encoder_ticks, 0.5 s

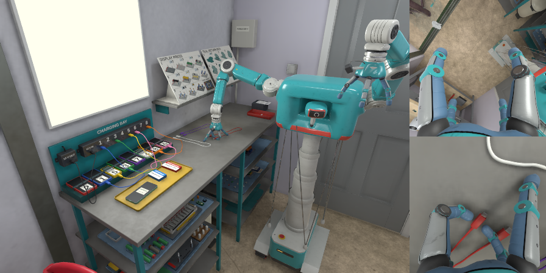R joints 41 113 -95 117 -92 33 -50, 203 -575 -1, 3 -1 -100, -45 -89 0, 24, tips 0 -19 111, 92 0 112, 0 19 111, -97 0 108. L joints 127 36 -104 31 -52 113 -68, 538 219 488, 0 -1 -100, 0 -100 1, 126, tips 0 73 123, 73 0 123, 0 -73 123, -73 0 123. Torso joints 515. Base. Camera 1530 226 741, -75 -51 -42, -55 83 -2
2516,3333,971,3377,1001,2422,1484,24,0,-19,111,92,0,112,0,19,111,-97,0,108,3490,2460,868,2406,1457,3332,1269,126,0,73,123,73,0,123,0,-73,123,-73,0,123,515,0,0,2048

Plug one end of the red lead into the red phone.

2516,3332,971,3375,1002,2421,1483,16,0,-15,112,96,0,108,0,15,111,-96,0,108,3490,2457,868,2402,1456,3334,1268,126,0,73,123,73,0,123,0,-73,123,-73,0,123,515,0,0,2048
